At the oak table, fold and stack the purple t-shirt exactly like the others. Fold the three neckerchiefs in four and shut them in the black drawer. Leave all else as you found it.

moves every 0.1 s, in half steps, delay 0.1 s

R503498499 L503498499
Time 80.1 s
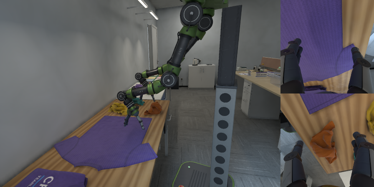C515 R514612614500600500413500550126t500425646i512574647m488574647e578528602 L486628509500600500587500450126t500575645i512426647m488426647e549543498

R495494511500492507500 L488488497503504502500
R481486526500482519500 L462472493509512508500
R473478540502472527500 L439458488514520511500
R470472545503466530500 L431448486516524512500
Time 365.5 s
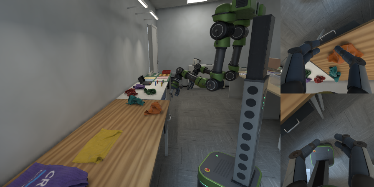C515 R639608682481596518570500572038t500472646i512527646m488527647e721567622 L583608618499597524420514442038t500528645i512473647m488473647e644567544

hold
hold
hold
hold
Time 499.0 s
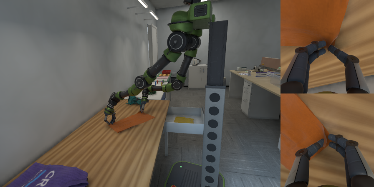C515 R499647627473596498492500600023t500479646i512519647m488520647e587577605 L428648568495600507422500437022t500520645i512480647m488482646e508551531

R499498509t500496500i500505500 L494496491t500505500i500495500
R501498510m500501500 L494494491i500499500
R500498514 L495494490
R500498519 L493494489t500499500
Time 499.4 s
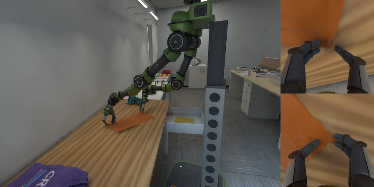C515 R498647629473596498492500600039t500471646i512527647m488527647e586577606 L426648567495600507422500437039t500529646i512473647m488473647e506550532

R500498523 L493494489
R500494523 L493492489
R500480519 L496478491
R500464512 L500464493
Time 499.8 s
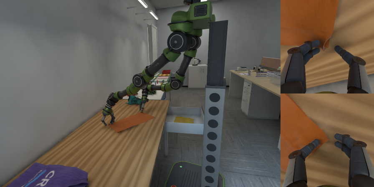C515 R498647633473596498492500600039t500471646i512527647m488527646e585576608 L424647565495600507422500437038t500528646i512473647m488473647e505549531

R500454507 L501454494
R502452504 L503452495
R501466503 L502464497
R502482501
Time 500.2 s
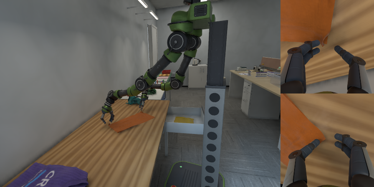C515 R498640634473596498492500600039t500471646i512527647m488527646e586576608 L424640565494600507422500437038t500528646i512473647m488473647e510556527

hold
hold
hold
R501498498
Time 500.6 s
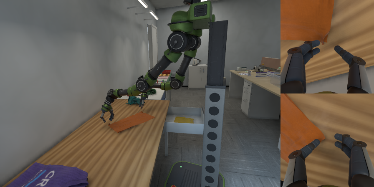C515 R498638635473596498492500600039t500471646i512527647m488527646e585576608 L424639565495600507422500437038t500528646i512473647m488473647e510556527

R495490492501506498500 L515490498500502500500
R486478484500514496500 L536478499500506500500
R478468475501522491500 L556466497499508502500
R472464469502526489500 L568460497501508503500
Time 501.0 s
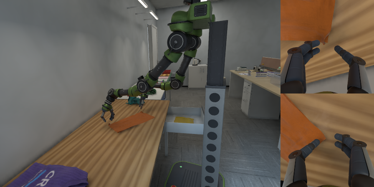C515 R496637633474597499496500600039t500471646i512527647m488527646e585576607 L427637565495600507421500439038t500528646i512473647m488473647e516562525

R468464464502526489500 L572462498501508503500
R467468463501526491500 L572466498502508501500
R465472462499526490500 L573472500500508500500
R463478461499526490500 L574478499500508500500
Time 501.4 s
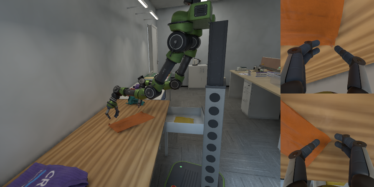C515 R491631628481598504512499599039t500471646i512527647m488527646e582575606 L439631565493599508418499443038t500528646i512473647m488473647e528570519

R462482460499528490500 L574482499500506500500
R463484458496528491500 L574486499498506499500
R462486455495528492500 L575488497498506499500
R460488454494526494500 L577488498
